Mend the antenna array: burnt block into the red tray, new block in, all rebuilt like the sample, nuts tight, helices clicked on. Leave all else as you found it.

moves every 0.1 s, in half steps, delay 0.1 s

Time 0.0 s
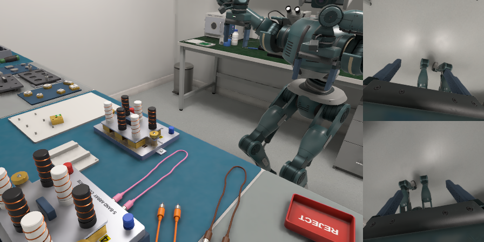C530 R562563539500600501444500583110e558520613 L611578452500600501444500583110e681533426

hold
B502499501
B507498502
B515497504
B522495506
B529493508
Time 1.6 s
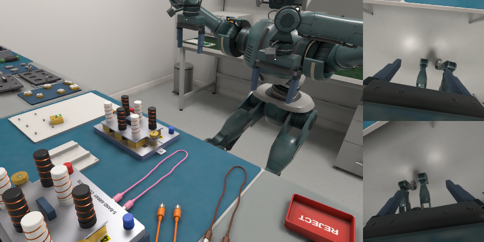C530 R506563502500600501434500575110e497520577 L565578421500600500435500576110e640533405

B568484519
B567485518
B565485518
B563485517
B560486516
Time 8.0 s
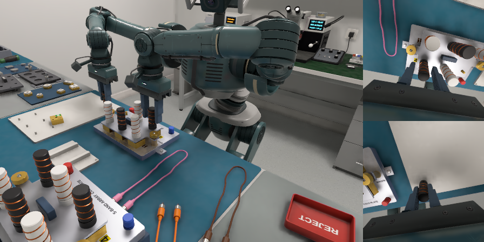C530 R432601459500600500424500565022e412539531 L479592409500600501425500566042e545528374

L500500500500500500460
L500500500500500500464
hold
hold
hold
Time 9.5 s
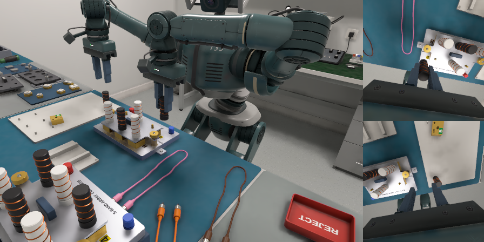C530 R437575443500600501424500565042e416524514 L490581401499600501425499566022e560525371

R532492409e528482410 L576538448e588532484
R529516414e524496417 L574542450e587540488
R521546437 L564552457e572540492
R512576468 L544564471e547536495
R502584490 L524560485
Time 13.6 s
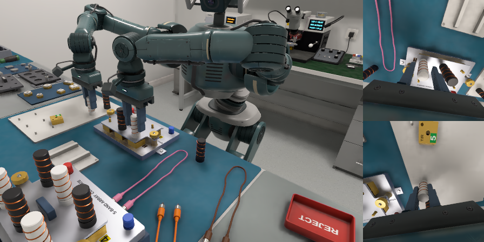C530 R423601447500600501424500565022e411536519 L468593398500600501424499565042e540530375

L500498500500500500460
L500500500500500500464
hold
hold
hold
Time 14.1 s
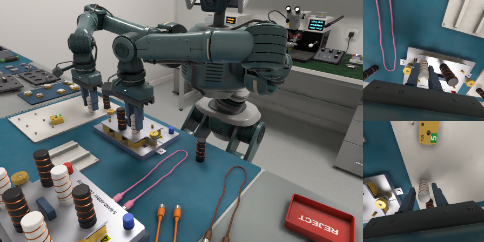C530 R423601446500600501424500565042e411536519 L468593397500600501424499565022e540530375

R500488500 L500494500
R500466500 L500482500
R502440499 L500464500
R505416497e513466499 L500444500
R517414481e516458483 L508456492
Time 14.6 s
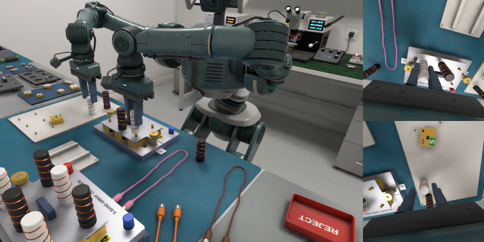C530 R423592446500600500424500565042e412534520 L468587397499600501424499565022e541529375

R536426459e518456459 L519466474
R553444443e519460439 L534482451
R563462433e521464427 L552508430
R568478428e527470422 L559528417
R569482426e531474421 L562534414
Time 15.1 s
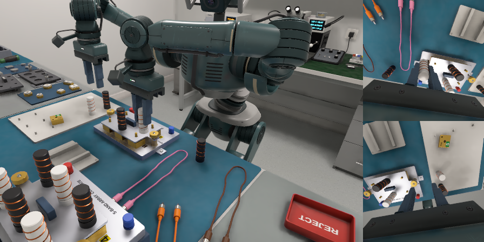C530 R435575432500600501424499565042e417523507 L477583385499600501424499565022e550528372

R567484427e535478420 L561532416
R568486428499500498500e539482423 L561530416
R566500431 L553542424
R558524438 L541556440
R542552454 L527560463
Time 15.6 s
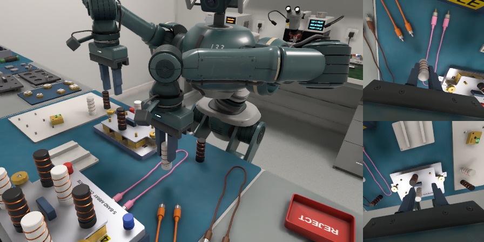C530 R453573413501600501424500565042e427517484 L493594362500600501424499565022e567536366

R520576478 L511552486e507516496
R505580495 L500534498
R500564500e494518492 L498514501
R500538500e497508495
hold
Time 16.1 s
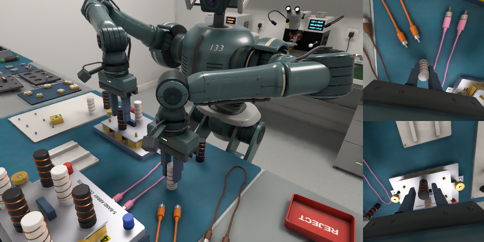C530 R458591408501600501424500565042e428524475 L495603359500600500424500565022e570540364

L500504500
R500500500
hold
R500500500500500502460 L500504500500500500520
R500500500500500500460
R500500500500500500462 L500504500
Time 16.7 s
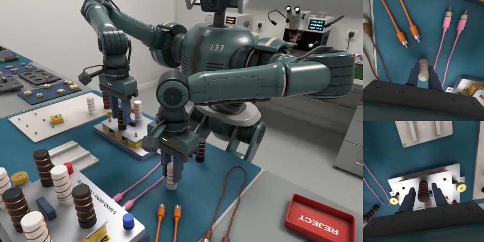C530 R458592408500600501424500565038e428524475 L495603359499600500424499565025e570540364

hold
hold
hold
R500492500 L500486500
R500480500 L500464500
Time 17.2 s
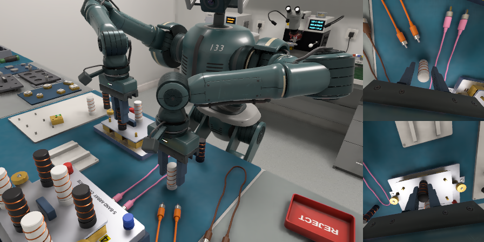C530 R458592408501600501424500565022e428524475 L495604359500600501424499565042e570540364

R500464500 L499438504
R500448500 L498414510
R490454508 L488412524
R470456522 L475426552
R449468541 L464446574e463462518
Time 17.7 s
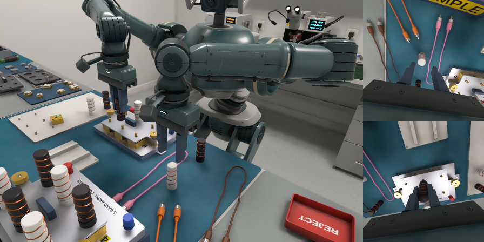C530 R457583409500600500424500565022e429521477 L494586361499600501424499565042e570534366

R428488559e465500570 L459466587e457464518
R416502567e461508579 L456480590e453472518
R416506568e463516580 L456484592e448476521
R415506570502500500500e467520579 L456484592e445476524
R415506570e473522578 L457484593e442476527
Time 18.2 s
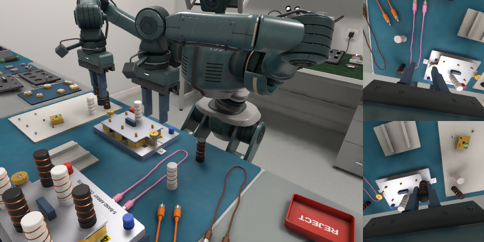C530 R438579424501600500424501565022e419522497 L483576385500600500424499565042e558525372

R416510568e478524577 L456482592e441478533
R415512570e482528574 L456484592e438480537
R418522567 L458498589e440486537
R426542563 L461520579e443494534
R441562550 L470548559
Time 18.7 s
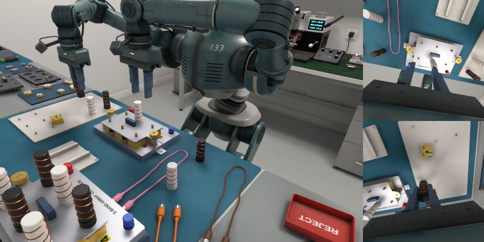C530 R415583444501600500424501565022e414530518 L471573411500600501424500565042e541519381

R462578530 L484578531
R480572514501500502500 L496582509
R493550504 L500566502
R500526502 L500540502500500500500
R502510500 L500516500
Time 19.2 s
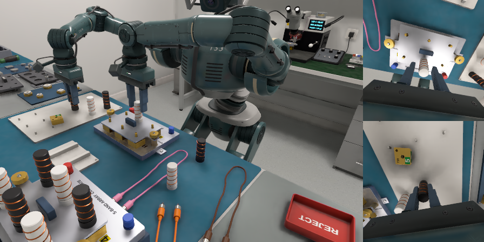C530 R406600451500600501424500565022e411539525 L467590419500600501424499565042e533525382

hold
hold
hold
R500504500500500498520 L500500500500500500460
L500500500500500500460
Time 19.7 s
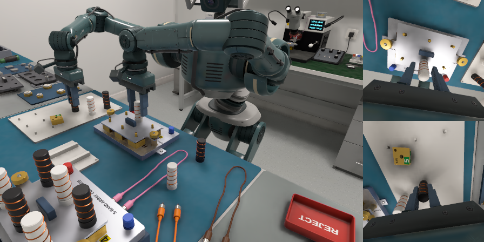C530 R406601451500600500424500565022e411539525 L467593420500600501424499565041e532526382

L500500500500500500463
L500498500
hold
hold
R502492500 L500492500
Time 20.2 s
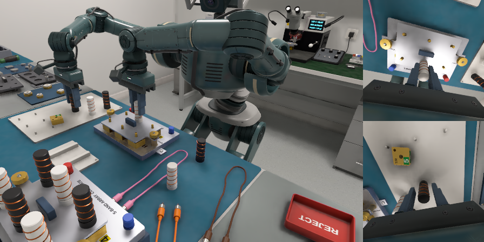C530 R406602451501600501424500565042e411540525 L467593420500600501424499565022e532526382

R502478500 L500480498
R500462500 L502464499
R500446498e506478499 L504452499e508476508
R503446497500522500496e509474498 L516458493e520476503
R507456496500560500500e507478496 L537458484
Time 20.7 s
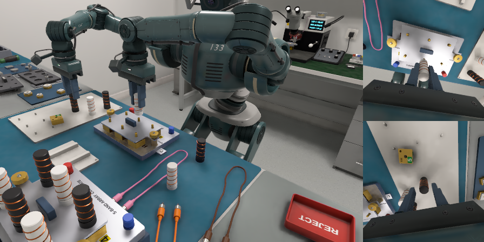C530 R406592451500600500425500567042e412537525 L467585419500600501424499565022e534523383

R514468493500588500500e508476492 L561474475
R524476487500600500500 L580504467
R533484481500602500500 L587524463
R536492480500604500500 L589534462
R538500480500604500500e509474480 L589536463e587518469
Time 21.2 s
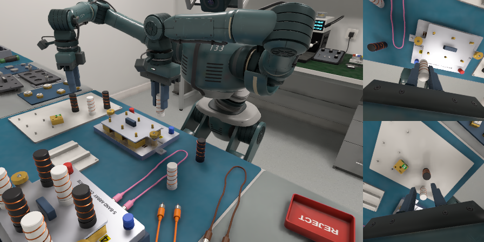C530 R412585448500600501502499600038e414530523 L487584411499600501424499565022e551522375

R538504480500604500500e513470480 L587536463e590520476
R538502480498604501500e513472478 L575544469e577528479
R538504478498606500500e505488479 L559558475e558534483
R536504480500606500500e503492478 L537560484
R536506480500604500500e508484475 L514552493
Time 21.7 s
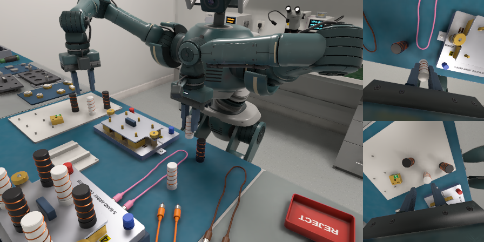C530 R422586442500600501586499551038e416524517 L507597402500600501424499565022e573529368

R538504480498604500500e514474475 L502536500
R538504480498604500500e510486476 L500516502
R538504480500604500500e508490473
R536504480500604500500
R536504480500606500500
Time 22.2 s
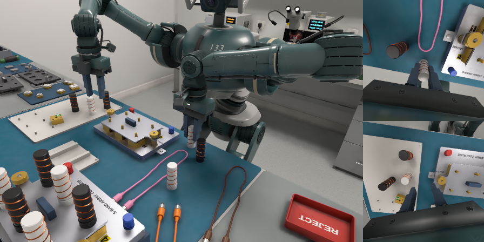C530 R433587437500600501590500456038e419520509 L508603402500600501424500565022e574533367

R538506480498606500500e513486472
R536512480498604500500
R531522483498604500500e513490470
R524528485500602500500e506498475
R514532491500596498500e494514480
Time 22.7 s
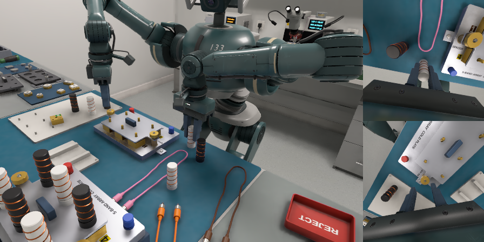C530 R442591432500600500511500401038e423515501 L508603402500600501424499565022e574533367

R507532496500572500500e491518488
R502532499500534500500e494514490
R502524500
R500512500
hold
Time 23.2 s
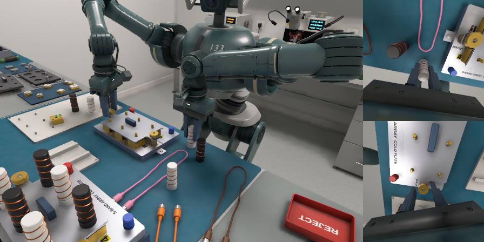C530 R444599431500600501469501405038e422518497 L508603402500600501424499565022e574533367

hold
L500502500500500500520
hold
hold
hold
hold
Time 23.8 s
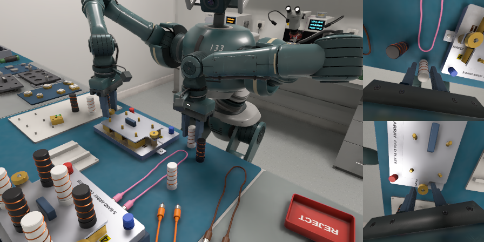C530 R443599431501600501470501405038e422518497 L508603402500600500424499565039e574533367

hold
L500498500
L500484500
R502500500500502500462 L498464500500502500496
L492438498500510500500
L484420496500518500500
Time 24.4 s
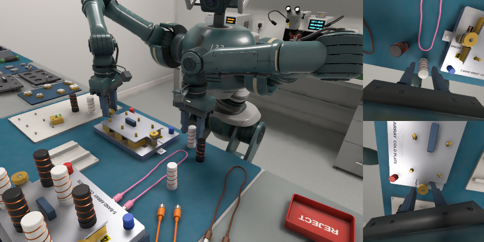C530 R444599431501600501469501405038e422518497 L508599402500600501425499566038e574531367

L461426493500522500500
R500500498 L435448487500524498500e446474512
L417484485500524498500
L412518483500522500500
L423548486500522502500
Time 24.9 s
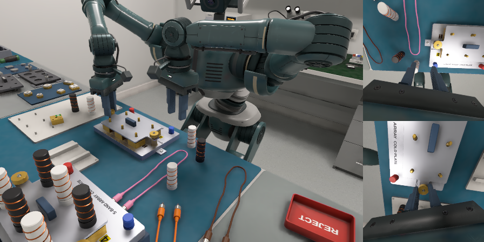C530 R444599431500600501469501405023e422518497 L494584399500600501440500580038e564526370

L441566488500522502500
L465564492500518502500
L486550497500512500500e484518496
L498526500
L500508500
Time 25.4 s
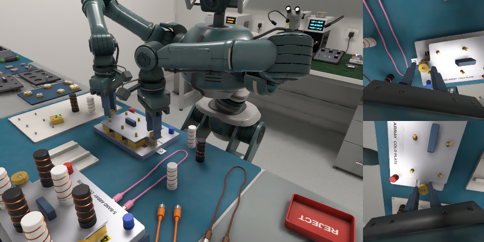C530 R444599431500600501469501405023e422518497 L481598397500600501455499589038e551533370

hold
hold
L500500500500500502462
hold
L500500498500500500500
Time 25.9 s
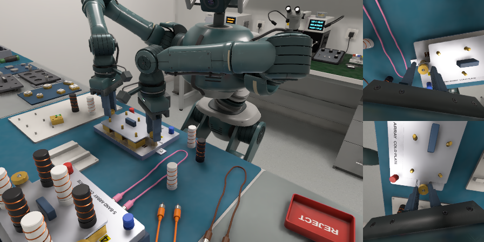C530 R444599431500600501469501405023e422518497 L481599397500600501455499589032e551533369

hold
L500500500
hold
R500500498498492500500 L500500500500492500500
R500500498498454500500 L500500500500454500500
R500500500500410500500 L500500500500412500500
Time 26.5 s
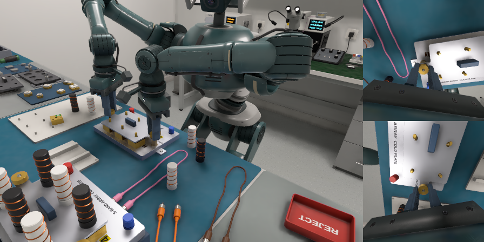C530 R444599431500600501471501404023e422518497 L481599397500600501453499588023e551533369

R502502500500392500500 L500500502500394500500e498478510
R502502500500390500500 L500500502500390500500
R502502500500392500500 L498500501500392500500e497476512
R502502500500392500500 L498500501500392500500
R501502502500390500500 L498500501500390500500
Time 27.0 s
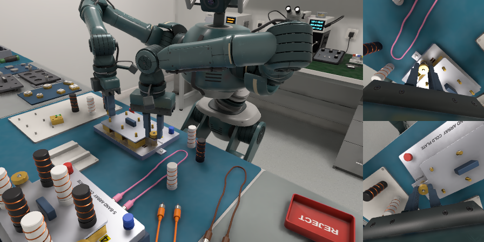C530 R444598431500600501561500421023e418525498 L481599397500600500401500513023e551528372

R501502502500390500500e491518502 L498500501502390500500e496474516
R501502502500390500500 L498500501502392500500
R500502502502390500500 L498500501500392500500
R500502502502390500500e494516501 L496500501500390500500e493472519
R500502502502392500500 L496500501500390500500
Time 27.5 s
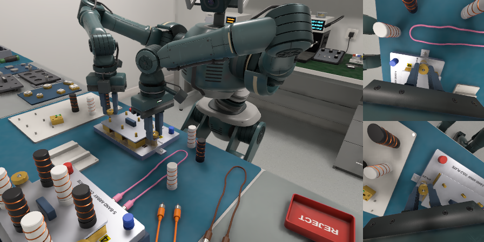C530 R444598431500600500599500513023e415531498 L481599397500600500439500421023e550522375

R500502502502392500500 L496500501500392500500
R500502502500390500500 L496500501500392500500e492470525
R500502502500390500500 L496500501500390500500
R498502501502392500500e496512499 L496500501500390500500
R498502501500392500500 L496500501500392500500e494482517
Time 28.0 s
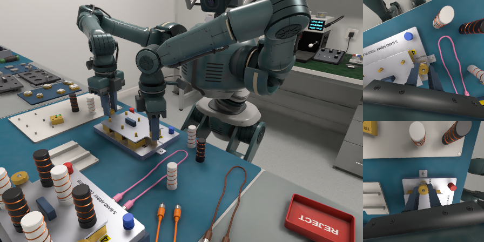C530 R444598431501600500538500592023e413536498 L481599397500600500538500407023e549513382

R498502501500392500500 L496500501500392500500e497494505
R498502501500390500500 L496500499500390500500e497494505
R498502500500390500500 L496500499500392500500e499498504
R498502500500392500500 L498500500500392500500e500502498
R498502500500392500500 L498500500500390500500e500500500
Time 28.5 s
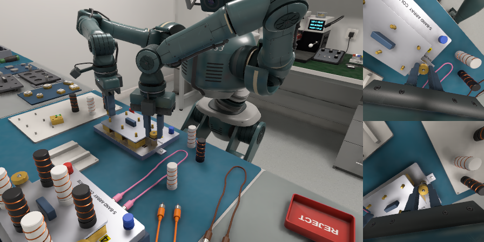C530 R444598431501600500440500580023e412539498 L481599397500600501599500486023e548511384

R500502500500390500500 L498500500500390500500e498500501
R500502500500398500500 L498500500500398500500
R500502500500438500500 L498500500500438500500
R500502500500478500500 L500500500500480500500
hold
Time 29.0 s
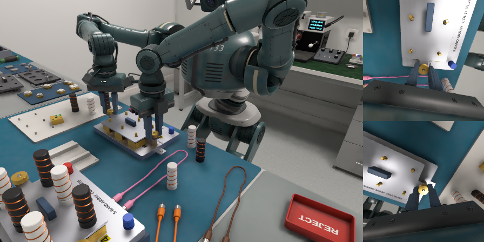C530 R444598431501600501400501503023e411542498 L481599397500600500573500568023e548509386

L500500500500500500500
R500502500500502500511 L500500500500500500511
hold
R500502498500500500500
hold
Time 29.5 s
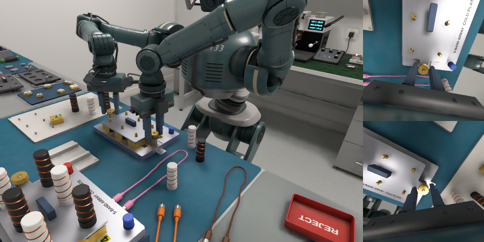C530 R444598431501600501400501502034e411543498 L481599397500600500572500569034e548509386

R500500500500508500500 L500500500500508500500
R500500500500546500500 L500500500500546500500
R500500500500588500500e504484501 L498500500500588500500
R498500500500606500500 L499500498500606500500
R500500502500608500500 L500500500500608500500
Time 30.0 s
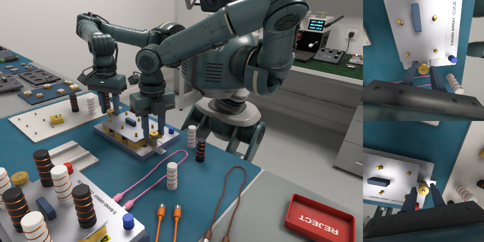C530 R444599431501600501407500536034e411541498 L481599397500600501592500540034e548512383

R500500502500608500500 L500500500500608500500
R500498500500608500500e506480501 L500500500500608500500
R500500500500610500500 L500500500500608500500
R500500500500610500500 L500500500500608502500
R500500502500608500500 L500502500500608502500e504522484
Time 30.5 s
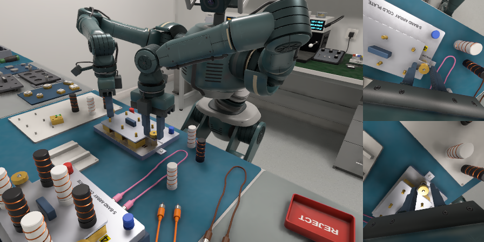C530 R443598431501600500484500599034e412537498 L481599397500600501581500441034e550521376

R500498500500608500500 L500502500500608500500
R500500500500608500500e506482499 L500500500500610500500
R500502500500610500500 L500500500500610500500
R502498500500610500500 L500500500500608500500
R502498500500608500500e508480500 L500500500500608500500e502518492
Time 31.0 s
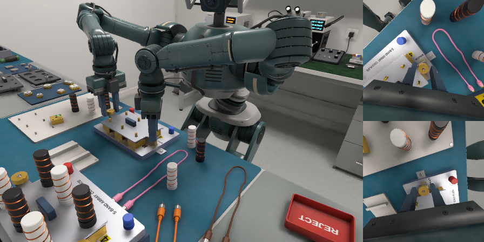C530 R444599431501600500577499564034e414533499 L481599397500600501490501401034e551528372

R500500500500608500500 L500500498500608500500
R500500500500608500500 L500500500500608500500
R500500500500608500500e511478498 L500500500500608500500
R500500498500610500500 L500500500500610500500
R500500498500610500500 L500500500500610500500e501514494
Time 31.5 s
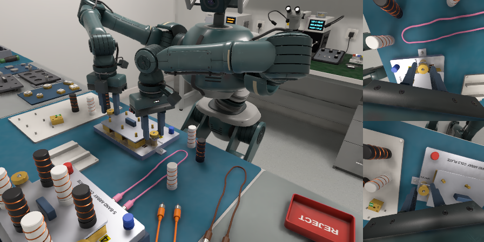C530 R444599431501600501594500466034e416528498 L481599397500600501409500458034e551534369

R500500498500608500500 L500500500500608500500
R500498500500608500500 L500500498500608500500
R500500500500608500500e515474497 L502500500500610500500
R500500500500608500500 L500500500500610500500
R500500500500610500500 L500500500500608500500e499510498
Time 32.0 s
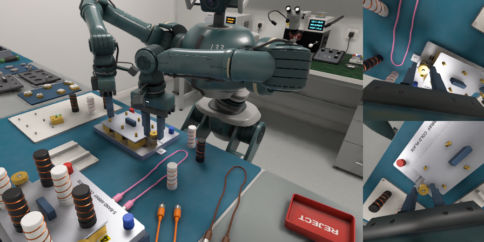C530 R444599431501600501517500402034e419522498 L481599397500600501419499558034e551539368

R499500498500610500500 L500500498500608500500
R499498498500600500500 L500500500500602500500
R500498500500562500500 L500502500500562500500
L500500500498520500500
R500500500500502500500
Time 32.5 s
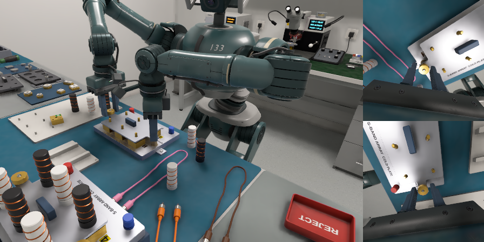C530 R444598431501600501434501425034e423516497 L481599397500600501494499600034e551542367

L500500500500500500500
hold
hold
R500500500500500500466 L500500500500500500466
hold
hold
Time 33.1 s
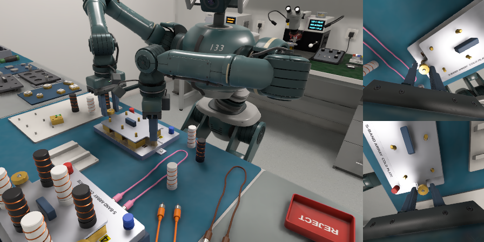C530 R444598431501600501433501426029e423516497 L481599397500600501495499600026e551542367

hold
R499500498500492500500 L500500498500492500500
R500500498500454500500 L500500498500454500500
R500500500500412500500e487518503 L500500498500412500500e503484505
R500500500500394500500 L500500498500394500500
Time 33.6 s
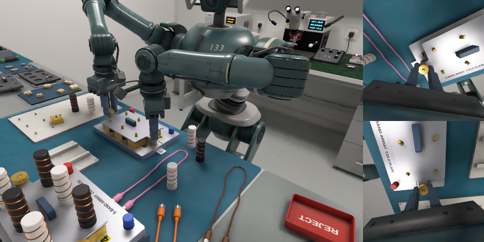C530 R444598431501600501453501412023e422517497 L481599397500600501472499596023e551542367

R500502500500392500500 L500500498500390500500
R500502500500392500500 L500500498500390500500e501482504
R500502500500390500500 L500500500500390500500
R500502500500390500500 L500500500500390500500
R500502500500392500500e491520502 L498500500500390500500e500480508
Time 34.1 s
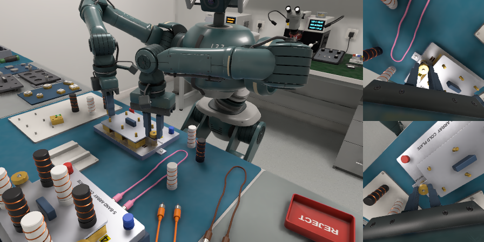C530 R444598431500600501553500415023e418524498 L481599397500600501403500523023e551537368

R500502502500392500500 L498500500500392500500
R500502502500390500500 L498500500500392500500
R500502502500390500500 L498500500500392500500
R500502502500392500500e492514500 L498500500500390500500e498476510
R500502502500392500500 L498500500500390500500
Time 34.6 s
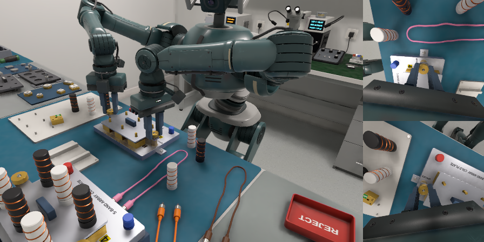C530 R444598431501600500600499503023e415530499 L481599397500600501431501428023e551533370

R500502502500392500500 L498500500500392500500
R500502502502390500500 L496500499500392500500e499476512
R500502502502390500500 L496500499500390500500
R500502502500392500500e496512501 L496500499500390500500
R500502502500392500500 L496500499500392500500
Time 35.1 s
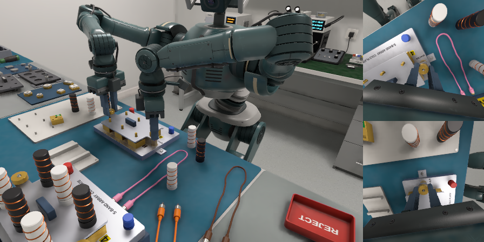C530 R444598431500600500548499588023e413535498 L481599397500600501528501404023e551526373

R500502502500390500500 L496500499500392500500
R498502501500390500500 L496500499500390500500e495470519
R500502500500392500500 L499500498500390500500
R500502500500392500500e499510498 L499502498500392500500
R500502500500390500500 L498502500500390500500
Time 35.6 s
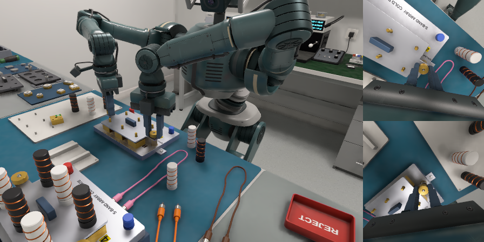C530 R444598431501600500449500586023e412539498 L481599397500600501597500475023e550519377

R500502500500390500500 L498502500500390500500
R500502500500390500500e497510497 L498502500500392500500e491466531
R500502500500398500500 L500502500500400498500
R500502500500438500500 L500502500500438498500
R500502500500480500500 L500502500500478500500
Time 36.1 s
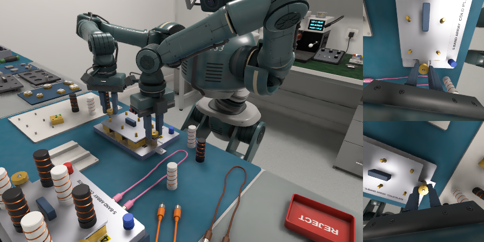C530 R444598431500600500400500506023e411542498 L481599397500600501575500566023e548511384

R500504500500496500500
hold
hold
R500504500500502500511 L500502500500502498511
hold
R500502498500500500500
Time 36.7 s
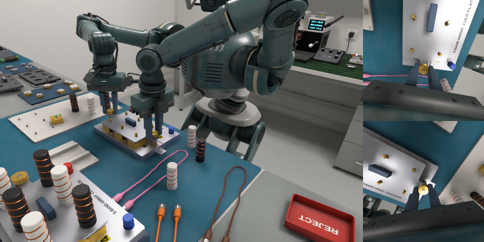C530 R444598431500600501400500502026e411543498 L481599397500600501572500569025e548510385

hold
R500498500500508500500 L500498500500508502500
R500500500500546500500 L500500500500546502500
R500500500500588500500e504484501 L500500500500588500500
R500500500500606500500 L500500500500606500500
